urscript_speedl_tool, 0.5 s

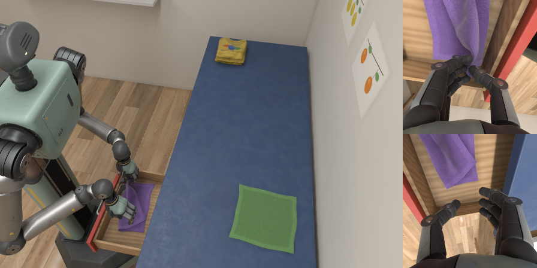R -328 1262 579, 19 98 -4, 97 -19 -16, 36, tips 0 -27 145, 23 26 147, 0 26 147, -23 26 147. L -355 1325 818, 0 100 -1, -100 1 7, 1, tips 0 6 143, 23 -4 145, 0 -12 147, -23 -5 145. Base. Camera 2071, 0 77 64, 100 0 0

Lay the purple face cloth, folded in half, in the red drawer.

speedl(in_tool([0.000, 0.000, 0.000, 0.00, 0.00, 0.00]), a=5) # right
rq_move(183) # right
set_thumb([0.000, 0.000, 0.000]) # right
set_index([0.000, 0.000, 0.000]) # right
set_middle([0.000, 0.000, 0.000]) # right
set_ring([0.000, 0.000, 0.000]) # right
speedl(in_tool([-0.002, -0.033, 0.037, 0.00, 0.00, 0.02]), a=5) # left
rq_move(255) # left
set_thumb([0.000, 0.000, 0.000]) # left
set_index([0.000, 0.000, 0.000]) # left
set_middle([0.000, 0.000, 0.000]) # left
set_ring([0.000, 0.000, 0.000]) # left
set_base([0.000, 0.000, 0.000])
